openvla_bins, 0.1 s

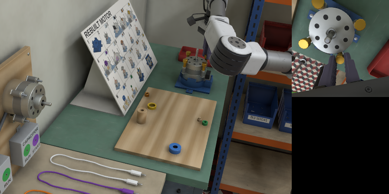R 228 -158 1479, -8 85 52, -42 -50 75, 16. Camera 737, 8 -85 -53

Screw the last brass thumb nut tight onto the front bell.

128 128 128 128 128 128 61
